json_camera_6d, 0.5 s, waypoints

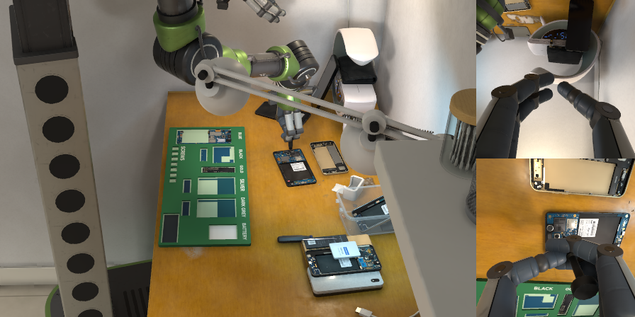R 123 -49 1794, 6 88 46, 33 42 -84, 0, tips 0 4 125, 12 -2 128, -12 3 128. L 95 -357 1783, 76 57 31, 8 -55 83, 4, tips 0 11 146, 12 -10 147, -12 -10 147. Base. Camera 1054, 0 -81 -58
{"right": {"position": [0.123, -0.049, 1.794], "rotation": [0.941, -0.203, 0.272, 0.335, 0.422, -0.843], "gripper": 0.000, "thumb": [0.000, 0.004, 0.125], "index": [0.012, -0.002, 0.128], "middle": [-0.012, 0.003, 0.128]}, "left": {"position": [0.095, -0.357, 1.783], "rotation": [-0.642, 0.609, 0.466, 0.078, -0.552, 0.830], "gripper": 0.004, "thumb": [0.000, 0.011, 0.146], "index": [0.012, -0.010, 0.147], "middle": [-0.012, -0.010, 0.147]}, "base": [0.000, 0.000, 0.000]}

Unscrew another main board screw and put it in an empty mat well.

{"right": {"position": [0.113, -0.037, 1.780], "rotation": [-0.117, -0.586, 0.802, 0.984, -0.176, 0.015], "gripper": 0.000, "thumb": [0.000, 0.019, 0.111], "index": [0.012, -0.017, 0.118], "middle": [-0.012, -0.008, 0.119]}, "left": {"position": [0.095, -0.357, 1.783], "rotation": [-0.642, 0.609, 0.466, 0.078, -0.553, 0.830], "gripper": 0.005, "thumb": [0.000, 0.012, 0.146], "index": [0.012, -0.011, 0.147], "middle": [-0.012, -0.010, 0.146]}, "base": [0.000, 0.000, 0.000]}
